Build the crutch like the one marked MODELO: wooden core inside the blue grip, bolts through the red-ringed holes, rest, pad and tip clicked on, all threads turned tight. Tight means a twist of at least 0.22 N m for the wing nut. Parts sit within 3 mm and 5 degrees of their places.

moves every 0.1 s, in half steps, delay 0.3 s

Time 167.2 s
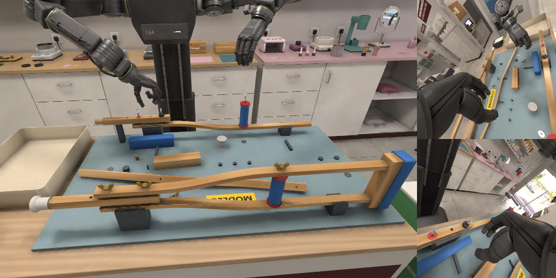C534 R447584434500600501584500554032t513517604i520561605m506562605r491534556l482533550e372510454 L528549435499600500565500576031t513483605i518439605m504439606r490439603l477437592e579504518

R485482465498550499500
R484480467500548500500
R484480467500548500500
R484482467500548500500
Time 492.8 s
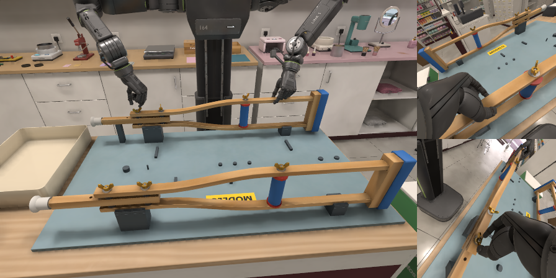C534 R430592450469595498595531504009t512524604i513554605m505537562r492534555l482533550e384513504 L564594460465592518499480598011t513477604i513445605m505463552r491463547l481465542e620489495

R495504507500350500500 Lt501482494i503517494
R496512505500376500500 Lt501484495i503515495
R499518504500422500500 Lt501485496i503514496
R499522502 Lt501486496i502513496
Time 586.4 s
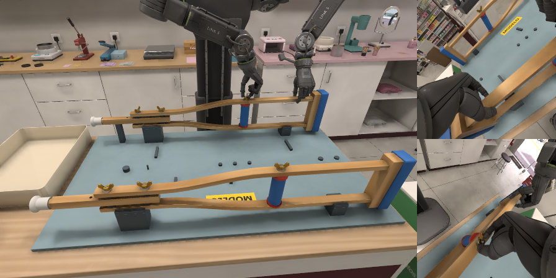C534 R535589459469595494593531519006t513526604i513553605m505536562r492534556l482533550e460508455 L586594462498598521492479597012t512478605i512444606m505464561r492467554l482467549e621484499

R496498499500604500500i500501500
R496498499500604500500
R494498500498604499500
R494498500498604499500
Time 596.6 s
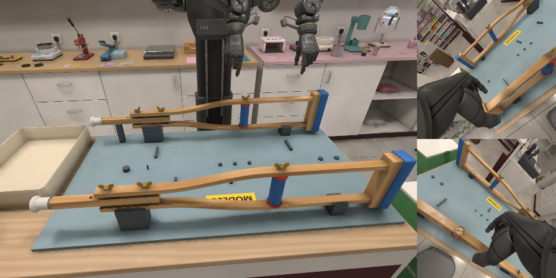C534 R525563460500595531501531405033t513508605i512570605m505536563r492534556l482533550e457480461 L585565470498598521492479597033t513492604i512429605m505463562r492467555l482467550e621464523

hold
hold
hold
hold
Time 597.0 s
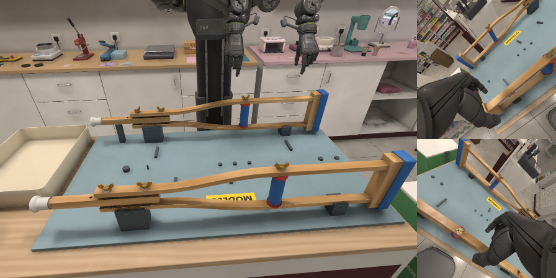C534 R525563460500595531501531405033t513508605i512570605m505536563r492534556l482533550e457480461 L585565470498598521492479597033t513492604i512429605m505463562r492467555l482467550e620464523

done
